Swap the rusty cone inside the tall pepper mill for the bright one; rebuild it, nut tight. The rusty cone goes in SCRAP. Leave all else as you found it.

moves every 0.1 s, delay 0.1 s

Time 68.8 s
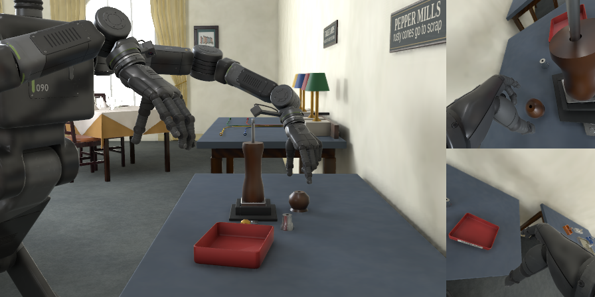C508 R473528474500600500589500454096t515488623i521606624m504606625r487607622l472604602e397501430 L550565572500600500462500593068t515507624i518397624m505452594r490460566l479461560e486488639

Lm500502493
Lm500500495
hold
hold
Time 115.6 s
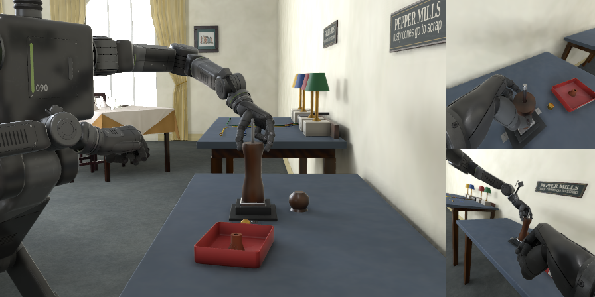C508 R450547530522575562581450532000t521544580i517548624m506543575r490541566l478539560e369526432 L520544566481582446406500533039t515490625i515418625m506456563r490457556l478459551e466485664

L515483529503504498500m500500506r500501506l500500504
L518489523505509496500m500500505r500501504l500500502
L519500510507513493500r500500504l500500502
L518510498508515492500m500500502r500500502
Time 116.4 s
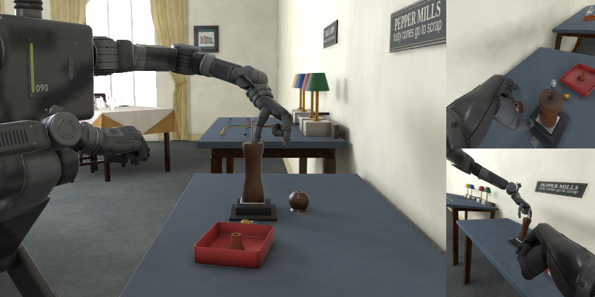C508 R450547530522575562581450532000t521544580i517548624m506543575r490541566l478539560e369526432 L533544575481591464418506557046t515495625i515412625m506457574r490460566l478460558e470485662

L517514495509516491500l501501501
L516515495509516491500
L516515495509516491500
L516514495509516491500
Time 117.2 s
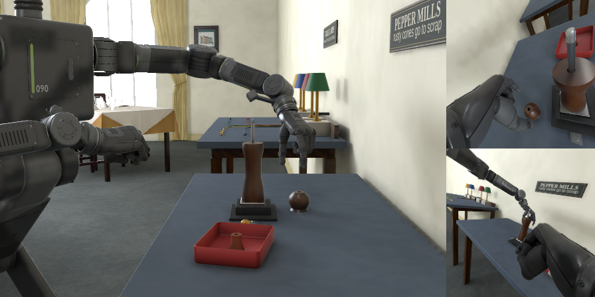C508 R450547530522575562581450532000t521544580i517548624m506543575r490541566l478539560e369526432 L547557573494600493452503587046t515495625i515412625m506457574r490460566l479461560e483487646

L507523498504507496500
L502519500502503498500
hold
hold
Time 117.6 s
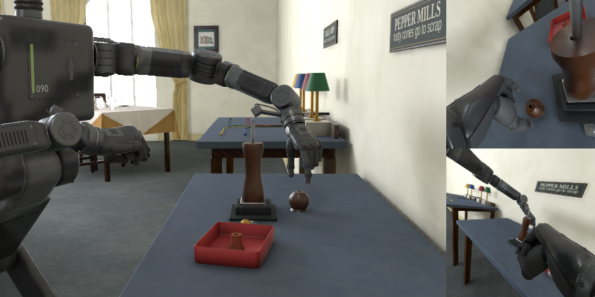C508 R450547530522575562581450532000t521544580i517548624m506543575r490541566l478539560e369526432 L550566572499600500462500593046t515495625i515412625m506457574r490460566l479461560e486492640

hold
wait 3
L498498500
hold
hold
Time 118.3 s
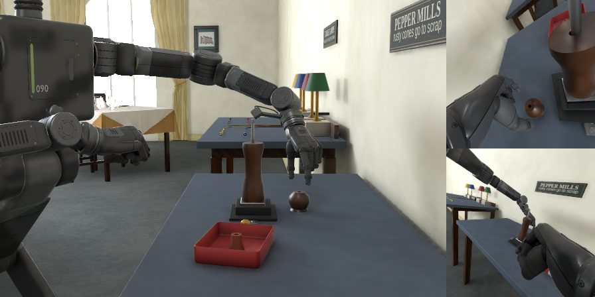C508 R450547530522575562581450532000t521544580i517548624m506543575r490541566l478539560e369526432 L550566572500600500462500593046t515495625i515412625m506457574r490460566l479461560e486492640

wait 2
Lt500501500i501497500m500500504
Lt500507500i503491500m499495522
Lt500513499i506486499m498473543
Lt500514499i506487499m500448544
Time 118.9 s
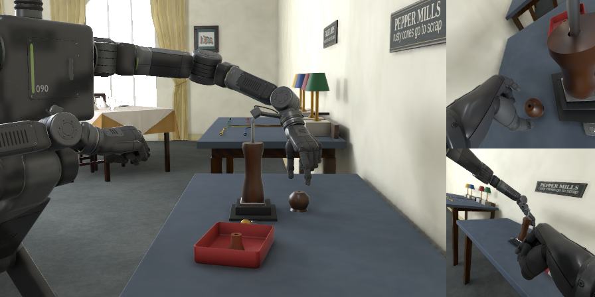C508 R450547530522575562581450532000t521544580i517548624m506543575r490541566l478539560e369526432 L550566572500600500462500593050t515498625i516408626m506457582r490460566l479461560e486492640

Lt500510499i505492499m501446526
Lm502466506
Lm501484500
Lm500494499
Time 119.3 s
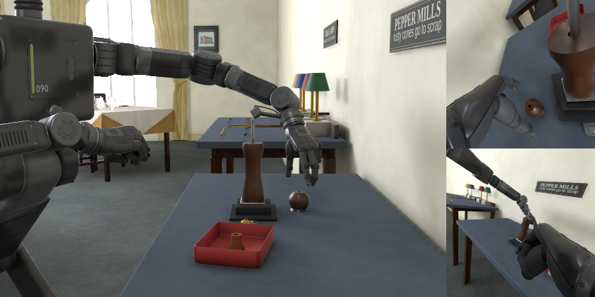C508 R450547530522575562581450532000t521544580i517548624m506543575r490541566l478539560e369526432 L550566572500600500462500593096t515512623i523394624m506400626r490460566l479461560e486492640

Lm500497500
L499501499t500493501i500503501m500502500
L500509499t500487501i500508501m500508500
L500518499t500485501i500511501m500512500
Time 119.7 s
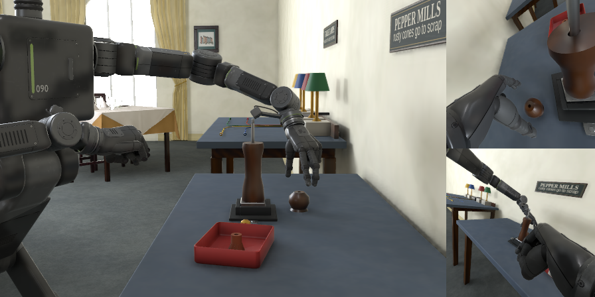C508 R450547530522575562581450532000t521544580i517548624m506543575r490541566l478539560e369526432 L550566572500600500462500593096t515510624i523395625m506394625r490460566l479461560e486492640

L500525499t499487500i500511500m500512500e502510492
L499527499t499494500i500510500m500512500e503511491
L500524499t500497500i501500500m500501500
L499520499t500491500i500502500m500503500r500500499l500500499
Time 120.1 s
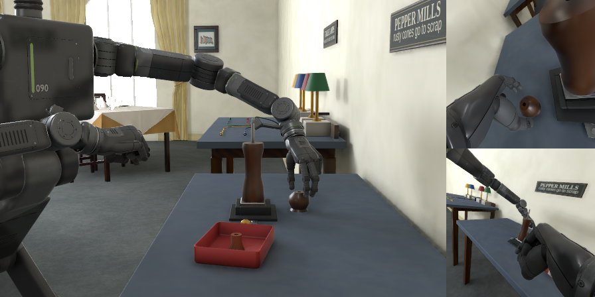C508 R450547530522575562581450532000t521544580i517548624m506543575r490541566l478539560e369526432 L551575572500600500462500593069t515494624i523410626m506410625r490460566l479461560e487496637

L499510499t500497500m500503500r500500501l500500499
Li500503500m500505500r500500501l501500500
Li500504500m500504500l500500501
Lt500499500m500505500
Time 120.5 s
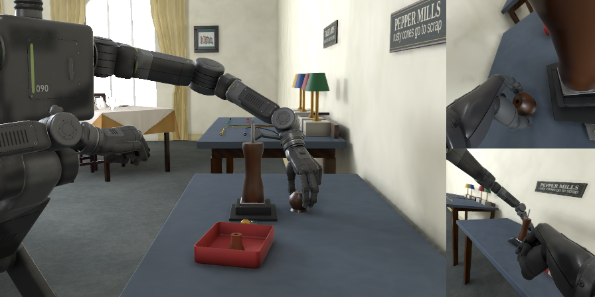C508 R450547530522575562581450532000t521544580i517548624m506543575r490541566l478539560e369526432 L551581572500600500462500593062t515489624i523412626m506413625r490460566l479461559e487499635

Lt500498500i500504500r500500499
Li500504500
Li500500499
Lt500494500i500502500m500503500r500500499l500500499
Lt500499500i500502500r500499500
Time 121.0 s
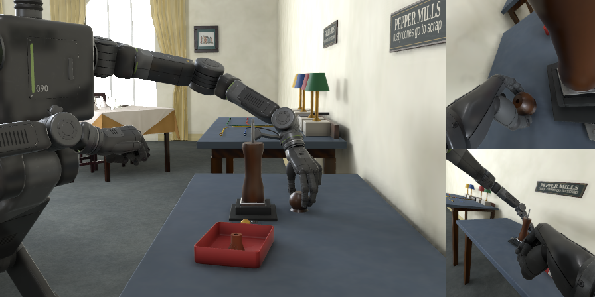C508 R450547530522575562581450532000t521544580i517548624m506543575r490541566l478539560e369526432 L551581572500600500462500593056t515488624i523417625m506418625r490460566l479461560e487499635

Lt500496500i500505500m500505500r500500501
Lt500501500i500505500m500501500r500500501
Li500505500
Lt500498500i500501500m500502499
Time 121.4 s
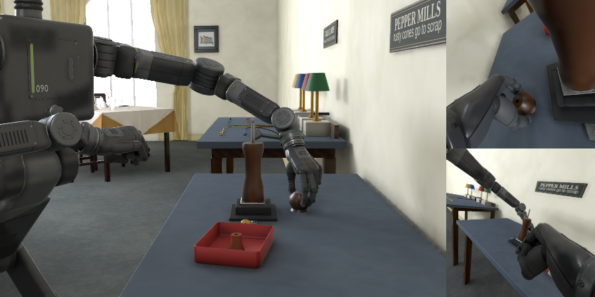C508 R450547530522575562581450532000t521544580i517548624m506543575r490541566l478539560e369526432 L551581572500600500462500593051t515486624i523421625m506421626r490460566l478461559e487499635

Lt501490499i500502500m500505499r500500498
Lt501483498i500505499m500508498r500500497l501500497
L499498500t501481497i499508499m500509498r500500497
L499493500t501483497r500500497
L500487499t501482497i499509499m500510498r500500497l501499498
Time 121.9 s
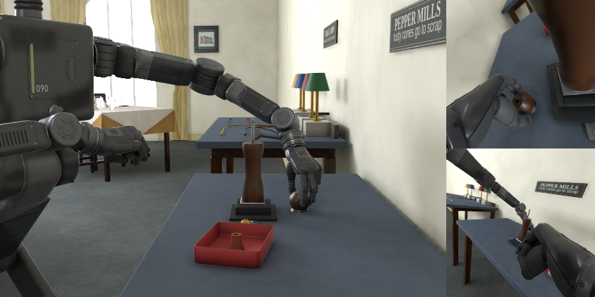C508 R450547530522575562581450532000t521544580i517548624m506543575r490541566l478539560e369526432 L551581572500600500462500593048t515484624i524422625m506422625r490460564l479461557e487499635

L500484499r500500497l501499498
L499486500r500500497l500499498
L499490500
Lr500499497l500500498
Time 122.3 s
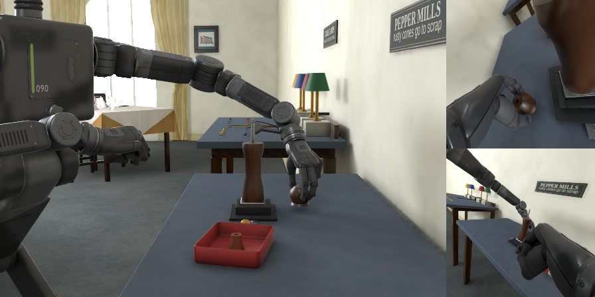C508 R450547530522575562581450532000t521544580i517548624m506543575r490541566l478539560e369526432 L551576572500600500462500593047t515484624i524422625m506422625r490460560l479460554e487497637

hold
Ll500499498
Lr499499499
L498492499
L497481499500499500500
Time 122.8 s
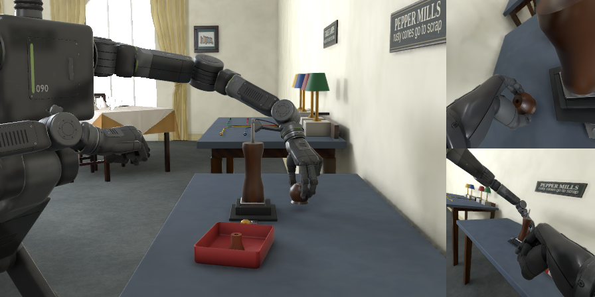C508 R450547530522575562581450532000t521544580i517548624m506543575r490541566l478539560e369526432 L551575572500600500462500593047t515484624i524422625m506422625r490459557l479459552e487496637

L495467498500495500500r500499499l500499499
L490456496500490500500e494470516
L485448494500486500500e491466519
L481446493500484500500e488466520
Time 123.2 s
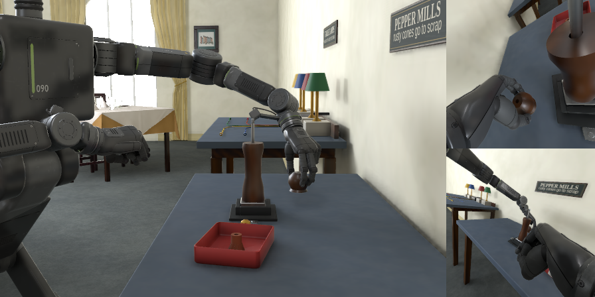C508 R450547530522575562581450532000t521544580i517548624m506543575r490541566l478539560e369526432 L549565571500600500457500590047t515484624i524422625m506422625r490458556l478458551e486489641

L481446493500483500500e489470516
L481447492500482500500
L481447492500482500500
L481447492500482500500
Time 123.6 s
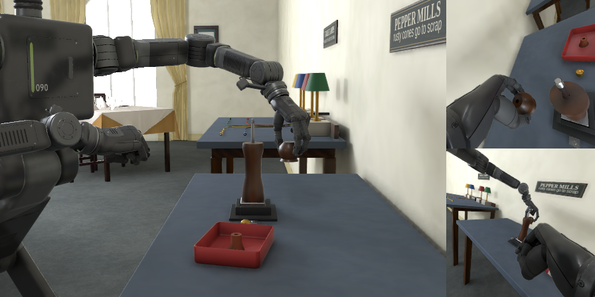C508 R450547530522575562581450532000t521544580i517548624m506543575r490541566l478539560e369526432 L542544569501600500438500578047t515484624i524422625m506422625r490458556l478458551e481477648

L480447492499482500500
L477449493500481501500e494481503
L473454494500480501500e496481499
L470460494500480501500e496483500
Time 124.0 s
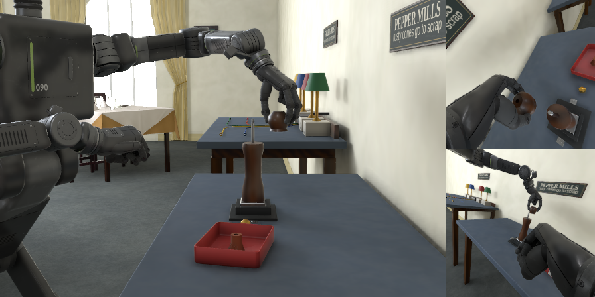C508 R450547530522575562581450532000t521544580i517548624m506543575r490541566l478539560e369526432 L534524566501600500420501561047t515484624i524422625m506422625r490458556l478458551e478471651

L469470495500482500500e497486499
L470483497500484500500e499490497
L476497498500488501500e500494497
L487510498500493501500
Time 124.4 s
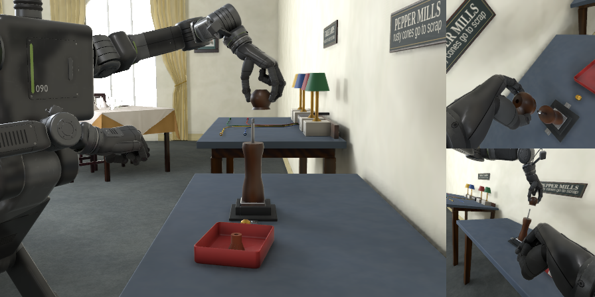C508 R450547530522575562581450532000t521544580i517548624m506543575r490541566l478539560e369526432 L523512565501600500408501539047t515484624i524422625m506422625r490458556l478458551e477465651

L495514499
L499509499
hold
L499500500
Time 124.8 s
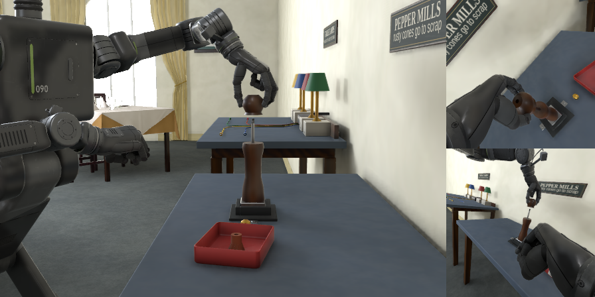C508 R450547530522575562581450532000t521544580i517548624m506543575r490541566l478539560e369527432 L519516564500600500406500533047t515484624i524422625m506422625r490458556l478458551e477466650

hold
L499500499
L500506499
L500513499
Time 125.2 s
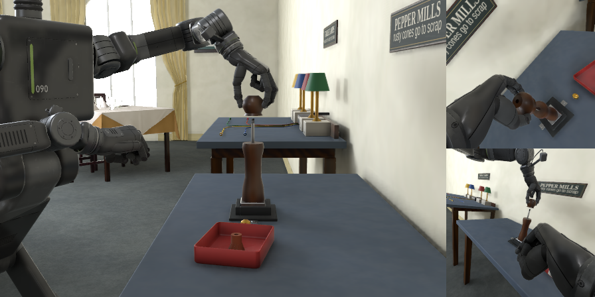C508 R450547530522575562581450532000t521544580i517548624m506543575r490541566l478539560e369527432 L519516564500600500406500533047t515484624i524422625m506422625r490458556l478458551e477466650

L499520500
L499523500
L500528500
L500530500e503506498
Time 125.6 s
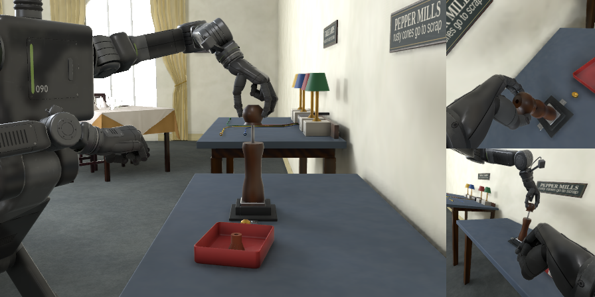C508 R450547530522575562581450532000t521544580i517548624m506543575r490541566l478539560e369527432 L519523564500600500406500533047t515484624i524422625m506423625r490458556l478458551e478468650

L500526500e503504497
L500516500e502503498
L500507500e501504500
hold
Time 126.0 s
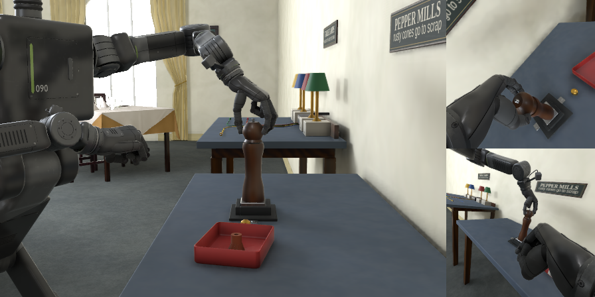C508 R450547530522575562581450532000t521544580i517548624m506543575r490541566l478539560e369526432 L519533564500600500406500533047t515484624i524422625m506423625r490458556l478458551e479470649

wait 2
L500501500t500491499i499504500m500505499
Lt500499500i500500501m500501500
Lt500501500i500499500m500499500
Lt500501500i500498500m500498500
Lt500501500i500498499m500498500
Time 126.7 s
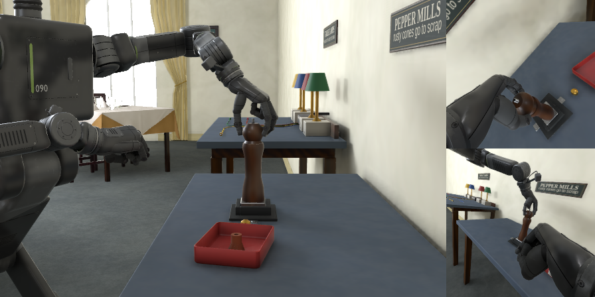C508 R449547530522575562581450532000t521544580i517548624m506543575r490541566l478539560e369526432 L519534564500600500406500533051t515487624i524421626m506421625r490458556l478458551e479471649

Lt500502500i500497500m500497500
Lt500502500i500498500
Li500499500
L499491499t500505500i500496500m500495500r500500503l500502503
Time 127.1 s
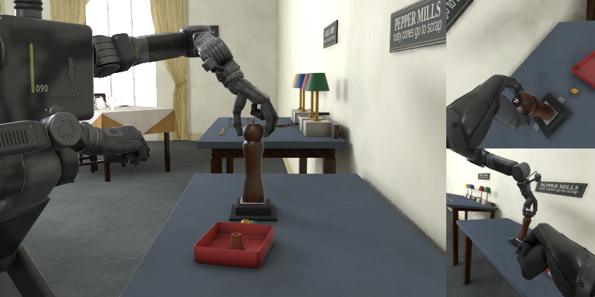C508 R450547530522575562581450532000t521544580i517548624m506543575r490541566l478539560e369526432 L519534564500600500406500533055t515488624i524418626m506418625r490458556l478458551e479471649

L499478499t500506500i500494500m500493500r500501504l500501503
L499466494500498500500r500500505l501502506
L498460485500495500500r500500504l500501504
L497472470500491500500t500494500i500507500m500507500r500501506l501501505e515476467
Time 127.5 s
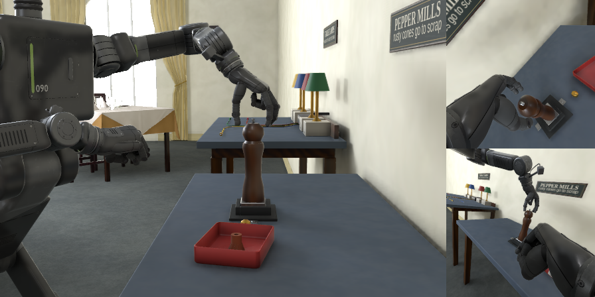C508 R450547530522575562581450532000t521544580i517548624m506543575r490541566l478539560e369526432 L519526563500600499405500532067t515494624i524413626m506412625r490458561l478460556e479469649

L496496456501486500500t500491500i500511500m500511500e524476447
L495522450501483500500t500488500i500511500m500512500r500501503
L494538453500482500500t500497500i500501500m500501500
L493546462500484500500t500492499i499503499m500503499r500500498l500500499
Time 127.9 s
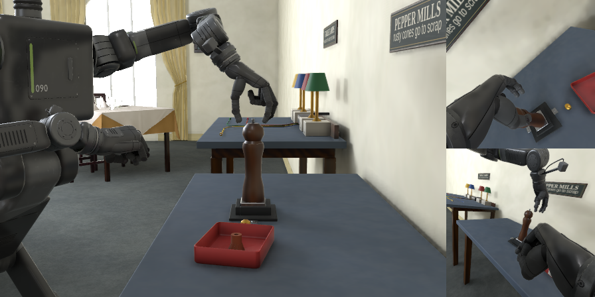C508 R450547530522575562581450532000t521544580i517548624m506543575r490541566l478539560e369526432 L518526547500600500401500513046t515484624i524423626m506423625r490460566l479461559e487461631

L493552472500485500500t500498500i500503500m500503500r499500500l500501500
L492555479500487500500t500501500i500501500m500501500r500500501e513525454
L492557481499488500500t500495500i500503500m500503500r500500501l501500500e509528456
L493556482499488499500t500499500i500501500m500501500e506530458
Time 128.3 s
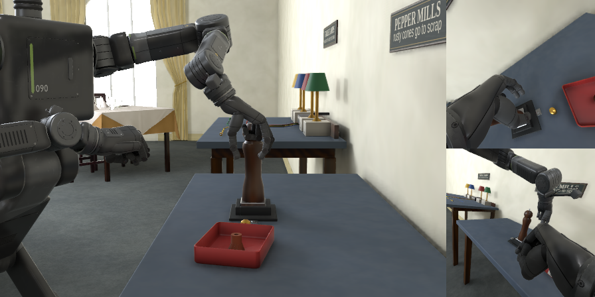C508 R450547530522575562581450532000t521544580i517548624m506543575r490541566l478539560e369526432 L515547536499600501400500493043t515482624i524425625m506424625r490460566l479461559e494469610

L493556484500489499500t500495500i500503500m500503500r500500499l500499500
L494551488500492500500t500501500i501500500m501500500r500501500
L497539493500495500500i500499500r500500501
L499524498i500499500m500499500
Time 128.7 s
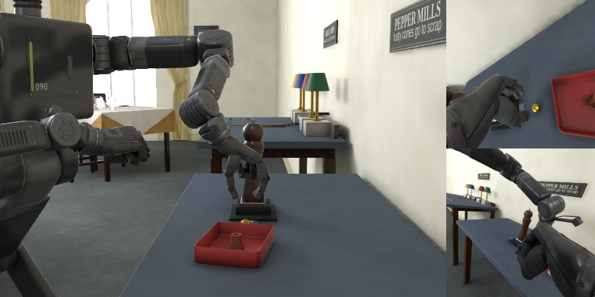C508 R450548530522575562581450532000t521544580i517548624m506543575r490541566l478539560e369526432 L513568530500600501402500480037t515479624i524427625m507426625r490460566l479461559e496482595

L499510500
L499501501
Lr500500499
hold
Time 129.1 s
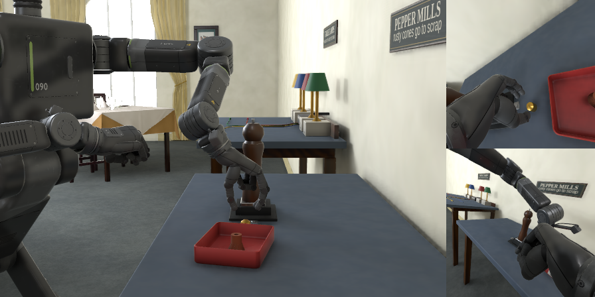C508 R450547530522575562581450532000t521544580i517548624m506543575r490541566l478539560e369526432 L513573529500600501402500479039t515480624i524426625m506426625r490460567l479460559e495486593

L500499501
hold
hold
L500500502
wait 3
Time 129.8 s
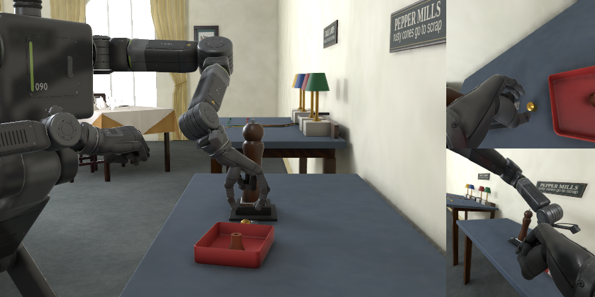C508 R450547530522575562581450532000t521544580i517548624m506543575r490541566l478539560e369526432 L513573530500600501402500479039t515480624i524426625m506426625r490460566l479460559e495487593

L500506501
L500514501t500496500i500502500m500502500e500506496
L500520501t500498500e500510494
L500521501t500498500e499513494
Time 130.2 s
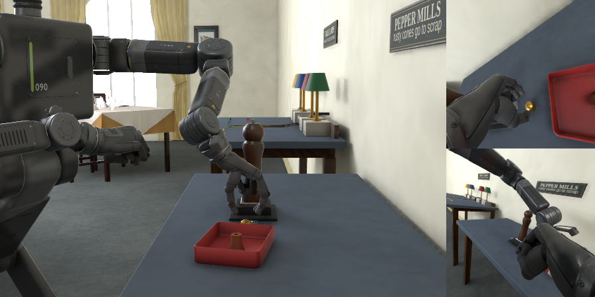C508 R450548530522575562581450532000t521544580i517548624m506543575r490541566l478539560e369526432 L513577530500600501402500479036t515478624i524427625m506427625r490460566l479460559e495488592

L500518500t500492498i499505499m500504499r500500498l500500499e499511497
L499515500t499500500i500501500m500501500r500500501l500501500e499508498
L500509501t500495499i500503499m500503499r500500499l500500499
Lt501490498i500505499m500505499r500500497l501500497
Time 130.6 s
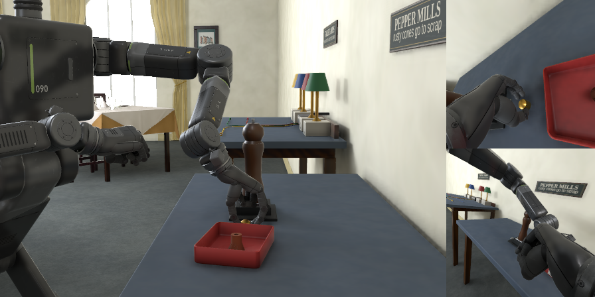C508 R450548530522575562581450532000t521544580i517548624m506543575r490541566l478539560e369527432 L513584530500600500402500479030t515475624i523430625m506430625r490460566l478461559e495492590

Lt501485497i499507499m500507498r500500497
Lt501492498i499503500m500503499r500500497
Lt501493498i499505499m500502499r500500497l501499498
L499498500l501499498
